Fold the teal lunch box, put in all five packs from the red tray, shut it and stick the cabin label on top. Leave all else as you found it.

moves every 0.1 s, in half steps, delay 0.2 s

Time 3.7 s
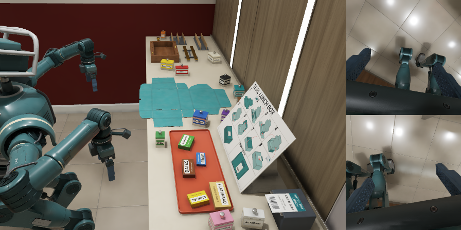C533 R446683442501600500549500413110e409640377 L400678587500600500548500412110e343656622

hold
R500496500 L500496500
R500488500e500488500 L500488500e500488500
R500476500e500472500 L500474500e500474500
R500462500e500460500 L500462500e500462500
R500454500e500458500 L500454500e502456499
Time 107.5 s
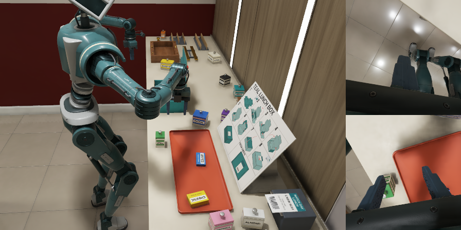C533 R512681528500600501600500500065e484626461 L441679677501600500540500408000e371621701

R563500384500504500503
R563500385500504500500
R563504385498504499500
R556520396
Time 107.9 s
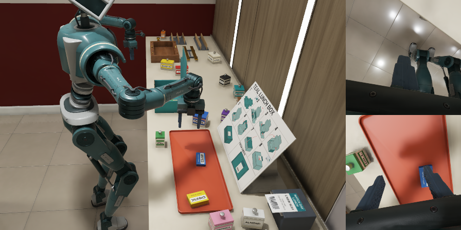C533 R526681502500600501600500497069e472621452 L441679677501600500540500408000e371621701

R549532412500502500500
R529526449500502500500
R510512482
hold
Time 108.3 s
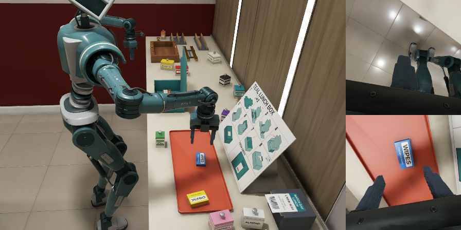C533 R538685481499600501600501495069e469620451 L441679677501600500540500408000e371621701

hold
hold
R500546515500500500495
R499588528500500500493
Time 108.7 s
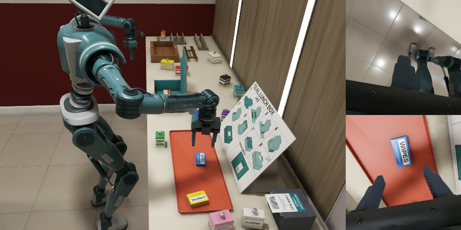C533 R538686480500600500600500495069e470620451 L441679677501600500540500408000e371621701

R498596525
R498578514
R498558504
R499542502500500500460
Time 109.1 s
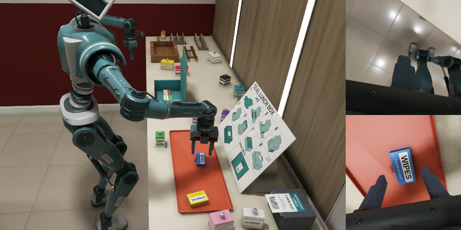C533 R538703485499600500600501495062e473624453 L441679677501600500540500408000e371621701

R500522500500500500460
R500506500498500499460
R500498500499500497460
R500500500500500500490
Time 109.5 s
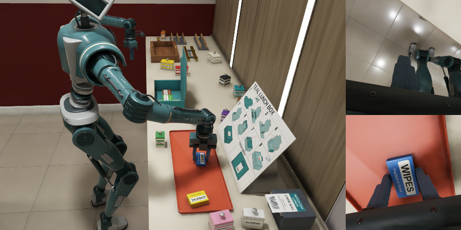C533 R538710485499600500600501495040e476627455 L441679677501600500540500408000e371621701

R500500500500500500490
R500500500500500500490
R500500500500500500490
hold
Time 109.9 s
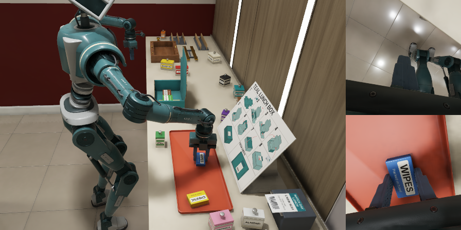C533 R538710485500600500600500495038e476627455 L441679677501600500540500408000e371621701

hold
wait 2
R502442501
R501386503
R492368514
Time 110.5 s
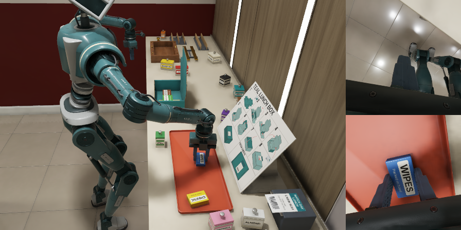C533 R538709485499600500600501495038e476627455 L441679677501600500540500408000e371621701

R480384535
R462426568500498500500
R442468599500496500500
R433492615499496502500
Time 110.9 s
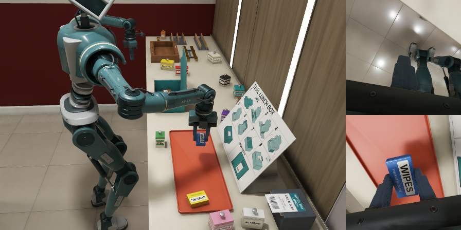C533 R535683491501600500600499495038e471621452 L441679677501600500540500408000e371621701

R431500618501496503500e535514520
R431500618502494501500e545514526
R432500617
R431500618500496500500
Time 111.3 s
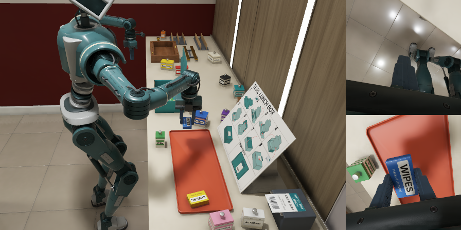C533 R523681512500600499600500498038e475623454 L441678677501600500540500408000e371621701

R432500617502496501500
R432500617502496501500
R436500618500496500500e579534600
R451504623500496500500e577528618
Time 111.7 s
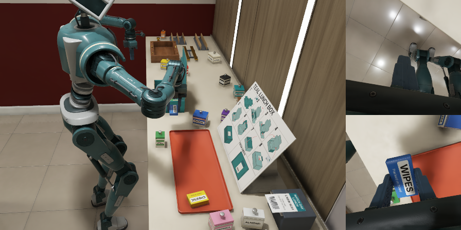C533 R506681541500600500600500501038e489628465 L441679677501600500540500408000e371621701

R469508628500496500500
R489510630
R505512635502498501500
R514514633503498499500
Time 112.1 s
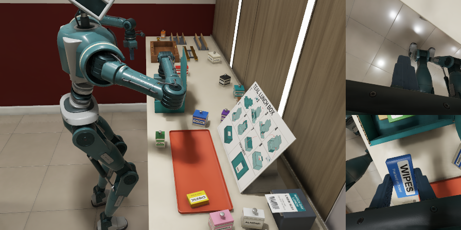C533 R496682568500600499600500504038e505635490 L441679677500600500540500408000e371621701

R514514624
R510508578
R505502528
hold
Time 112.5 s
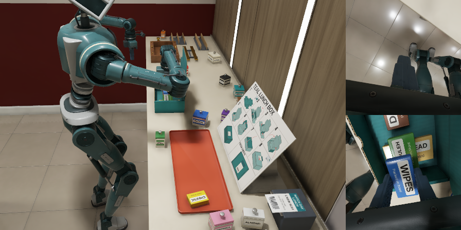C533 R498685595500600499600500505038e510639519 L441679677501600500540500408000e371621701

hold
hold
hold
R504534502
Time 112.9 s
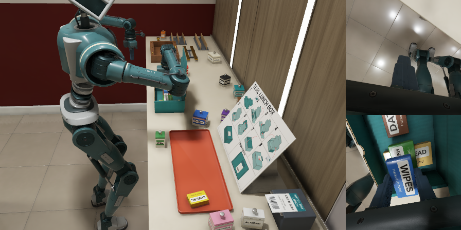C533 R499685596500600500600500505038e510639522 L441679677501600500540500408000e371621701

R507566505500498500500
R505566504
R502548501500500500514
R500526500e498504499
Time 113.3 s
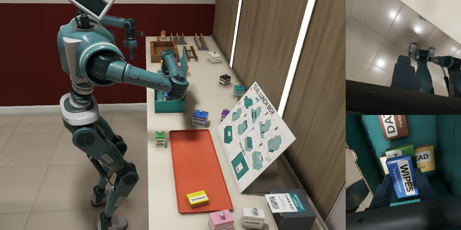C533 R500694597500600500600500506038e509643523 L441679677501600500540500408000e371621701

R500508500
hold
hold
hold
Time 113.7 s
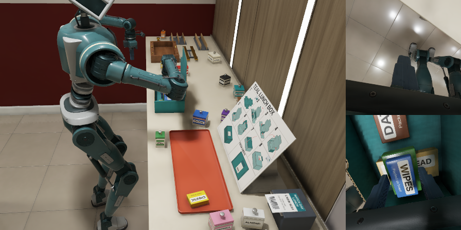C533 R500699597500600500600500505052e509645523 L441679677501600500540500408000e371621701

R499450487500502500500
R496406468500506500500
R492422429500510500500
R486460391500516500503
R484480371500520500500
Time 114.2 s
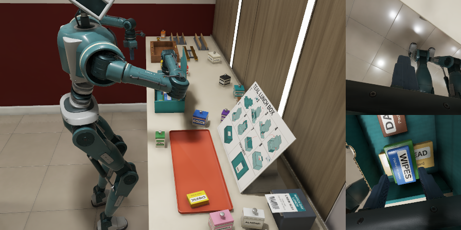C533 R500688594500600500600500504052e510640519 L441679677501600500540500408000e371621701

R485486369499520502500
R493490371497522501500
R503492368497526501500
R515498369499530502500
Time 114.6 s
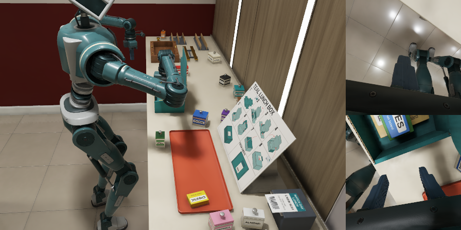C533 R497682569501600501600500491055e506637494 L441679677501600500540500408000e371621701

R524500369499532502504
R527500372499532502500
R529500373497532501505
R530500371497532501500
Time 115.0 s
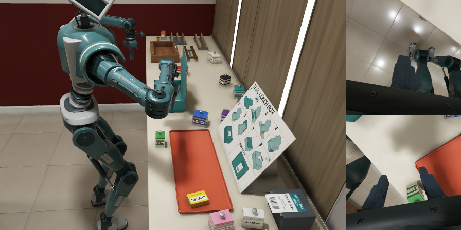C533 R500681540500600501595500469056e489630465 L441679677501600500540500408000e371621701

R529500373500532500500
R531500374500532500500e406456459
R528500375497532501503e423466476
R529500373498532499500e435474485
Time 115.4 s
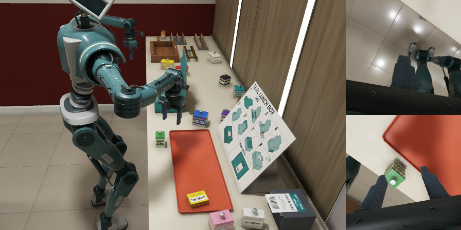C533 R506681512500600501585500447061e466618449 L441679677501600500540500408000e371621701

R530500371498532499500e446478490
R531500374500532500500e459484493
R531500374500532500504e476492496
R530500376498532499500
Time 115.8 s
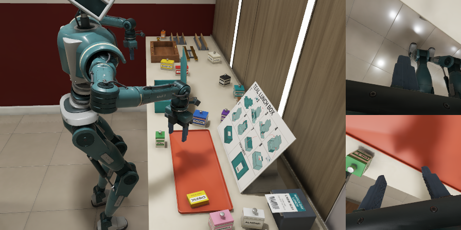C533 R513681485500600500570500429064e450611445 L441679677501600500540500408000e371622701

R530500376498532499500
R530502376497532501500
R530504376498530499500
R527518387498528499500
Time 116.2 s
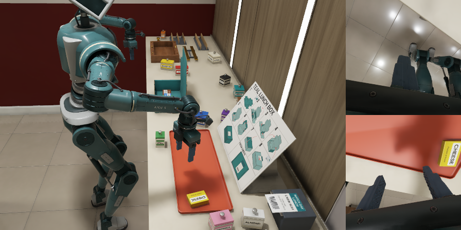C533 R519681457500600501551501414068e447610445 L441679677501600500540500408000e371621701

R524532404498524499503
R515526445498514499500
hold
hold
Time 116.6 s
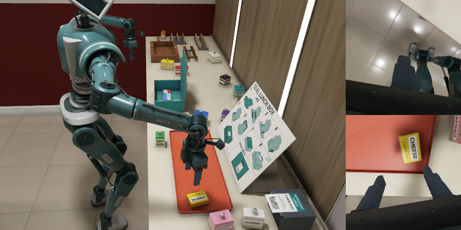C533 R525685432500600501531501405069e453612446 L441679677501600500540500408000e371621701

R501500503
hold
hold
hold
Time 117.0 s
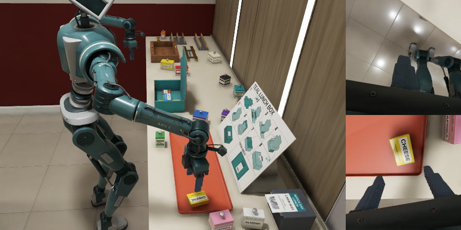C533 R526686430500600500529500404071e454613446 L441679677501600500540500408000e371621701

R518546503500498500496
R531590505
R527596503
R515578500
R504558500
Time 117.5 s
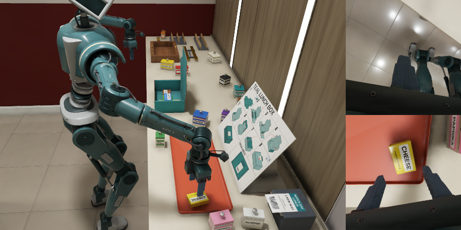C533 R529696430500600500530500405067e460616448 L441679677501600500540500408000e371621701

R502542501500500500460
R500522500500498500460
R500506500500498500460
R500500500500500500460
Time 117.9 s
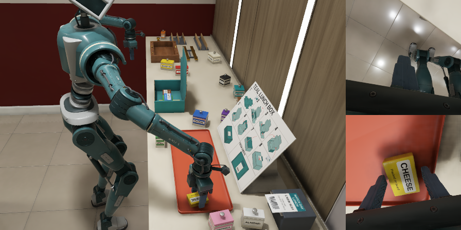C533 R531710430500600500530500405058e467621450 L441679677501600500540500408000e371621701

R500500500500500500490
R500500500500500500490
R500500500500500500490
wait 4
R500442500
R501386503
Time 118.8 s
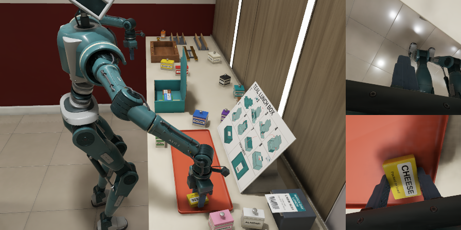C533 R531710430500600500531500405047e468621450 L441679677501600500540500408000e371621701

R495366515500502500500
R490384539500502500500e453482484
R480426576500504500500
R469470611500506500500
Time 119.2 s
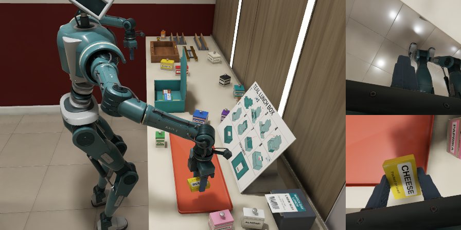C533 R530688433500600500530500405047e460616448 L441679677501600500540500408000e371621701

R463492630499506502500
R462498632502506501500
R462500634502506501500
R462500634502506501500
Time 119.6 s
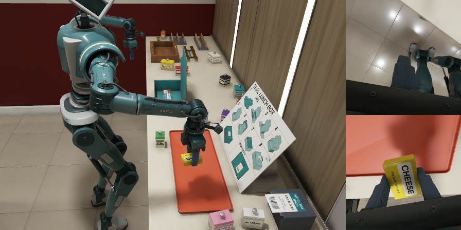C533 R524681457500600499526499404047e451612445 L441679677501600500540500408000e371621701

R462500634502506501500
R462500632502506501500
R462502632500506500500
R464502633500506500500
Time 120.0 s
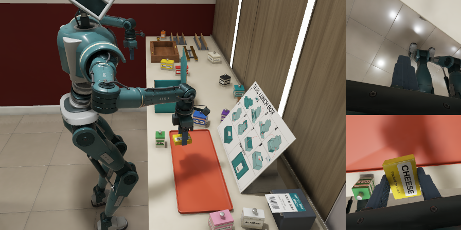C533 R516681486500600500522500402047e452612446 L441679677501600500540500408000e371621701

R465500631502506501500
R462500632502506501500
R462500632500508500500
R463500630500508500500e606544572
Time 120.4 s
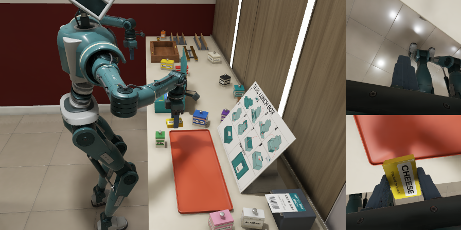C533 R508681514500600500517500401047e466618450 L441679677501600500540500408000e371621701

R465500631501506498500e606544592
R467498632501506498500e603544610
R469502632502506501500e592542625
R479502635500506500500e581534640
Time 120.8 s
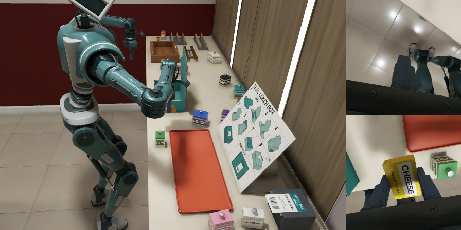C533 R500681543500600499512499401047e489628465 L441678677501600500540500408000e371621701

R491504636e563528641
R501508638503502499500e545520644
R507508634503502499500
R511508636503502499500
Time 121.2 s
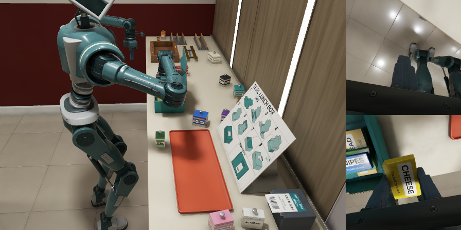C533 R496682572500600499509499400047e507636495 L441679677501600500540500408000e371621701

R511508636503502499500
R510508637
R511508636501502498500
R511508627
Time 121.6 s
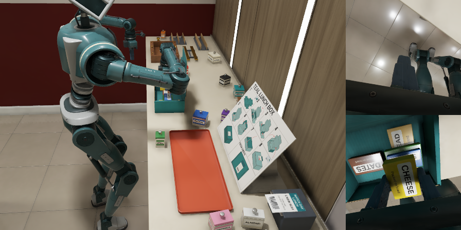C533 R498684602500600499507499400047e510639525 L441679677501600500540500408000e371621701

R507504579
R504502526
hold
R501500498502500501500
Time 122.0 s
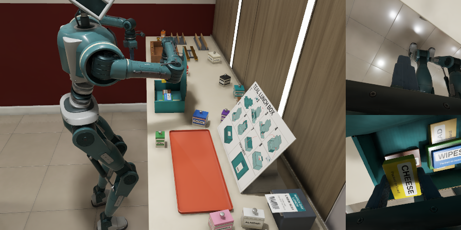C533 R499685623500600499506499400047e506638549 L441679677501600500540500408000e371621701

R502506501e502498496
R506538501e499510497
R509568500
R506572501
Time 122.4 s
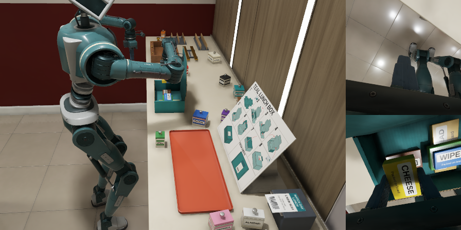C533 R500686623500600500506500400047e506638548 L441679677501600500540500408000e371621701

R502560501
R500546500
R498534499500500500514
R500518500500500500513
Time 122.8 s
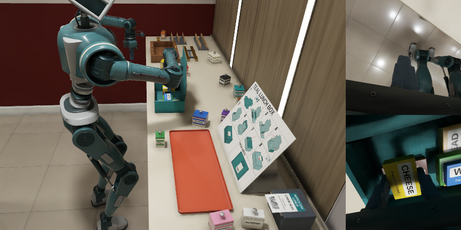C533 R501701623500600500506500400047e504644548 L441679677501600500540500408000e371621701

R500506500
hold
hold
hold
